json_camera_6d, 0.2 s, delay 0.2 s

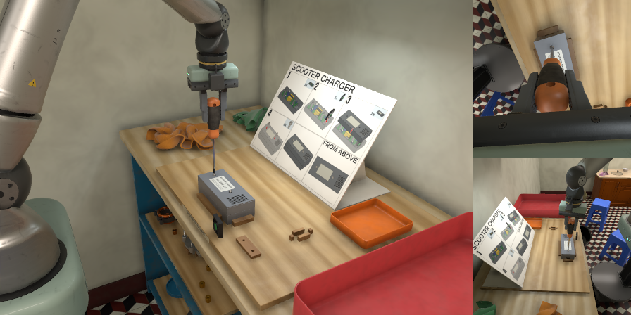R -56 -101 993, -1 89 46, 96 -12 26, 32. Camera 1391, 1 -89 -45
{"arm": {"position": [-0.056, -0.101, 0.993], "rotation": [-0.288, -0.439, 0.851, 0.958, -0.123, 0.260], "gripper": 0.032}}

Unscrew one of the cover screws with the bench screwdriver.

{"arm": {"position": [-0.057, -0.101, 0.992], "rotation": [0.311, -0.433, 0.846, 0.950, 0.141, -0.277], "gripper": 0.022}}
